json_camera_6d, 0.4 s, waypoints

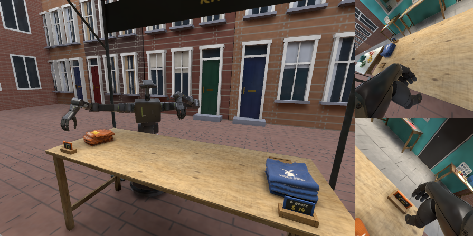R -843 82 1285, 1 98 21, -22 21 -95, 52, tips 15 14 124, 21 80 125, 4 80 125, -12 81 122, -27 83 109. L 18 -5 1523, 0 97 22, -28 -21 94, 37, tips 15 -21 124, 21 -72 125, 4 -73 125, -13 -73 122, -27 -75 110. Base. Camera 545, 0 -98 -22
{"right": {"position": [-0.843, 0.082, 1.285], "rotation": [0.976, 0.040, -0.213, -0.216, 0.207, -0.954], "gripper": 0.052, "thumb": [0.015, 0.014, 0.124], "index": [0.021, 0.080, 0.125], "middle": [0.004, 0.080, 0.125], "ring": [-0.012, 0.081, 0.122], "little": [-0.027, 0.083, 0.109]}, "left": {"position": [0.018, -0.005, 1.523], "rotation": [-0.960, 0.065, -0.272, -0.280, -0.213, 0.936], "gripper": 0.037, "thumb": [0.015, -0.021, 0.124], "index": [0.021, -0.072, 0.125], "middle": [0.004, -0.073, 0.125], "ring": [-0.013, -0.073, 0.122], "little": [-0.027, -0.075, 0.110]}, "base": [0.000, 0.000, 0.000]}

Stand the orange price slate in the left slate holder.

{"right": {"position": [-0.829, 0.039, 1.343], "rotation": [0.978, 0.030, -0.205, -0.207, 0.209, -0.956], "gripper": 0.070, "thumb": [0.015, 0.004, 0.124], "index": [0.021, 0.089, 0.125], "middle": [0.004, 0.090, 0.125], "ring": [-0.012, 0.090, 0.122], "little": [-0.028, 0.089, 0.109]}, "left": {"position": [0.018, -0.005, 1.523], "rotation": [-0.960, 0.063, -0.273, -0.280, -0.212, 0.936], "gripper": 0.038, "thumb": [0.014, -0.020, 0.124], "index": [0.021, -0.073, 0.125], "middle": [0.004, -0.073, 0.125], "ring": [-0.013, -0.073, 0.122], "little": [-0.027, -0.075, 0.110]}, "base": [0.000, 0.000, 0.000]}
